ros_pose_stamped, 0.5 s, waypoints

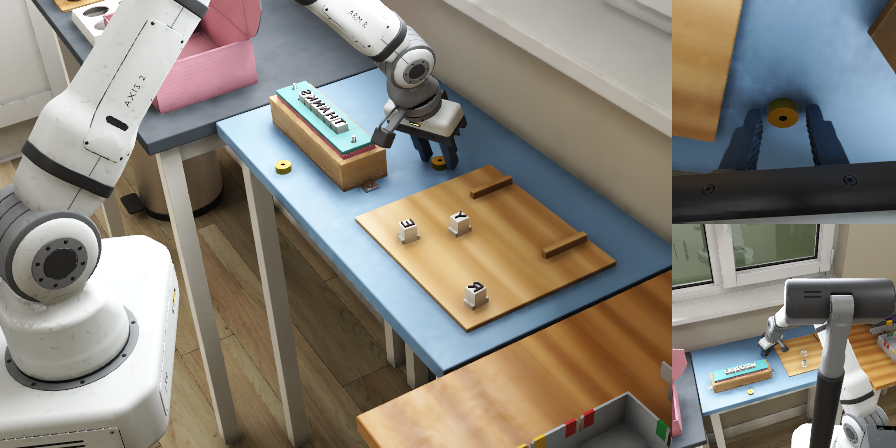R 572 364 18, 23 27 -93, -76 65 -1, 36. Camera 398 -949 877, 0 81 -59, 99 -7 -9
pose: {position: {x: 0.5723, y: 0.3644, z: 0.0182}, orientation: {x: -0.413, y: 0.893, z: 0.073, w: 0.165}}
gripper: {position: 0.0361}

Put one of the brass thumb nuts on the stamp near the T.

pose: {position: {x: 0.5734, y: 0.3658, z: 0.0148}, orientation: {x: -0.413, y: 0.892, z: 0.073, w: 0.166}}
gripper: {position: 0.0191}
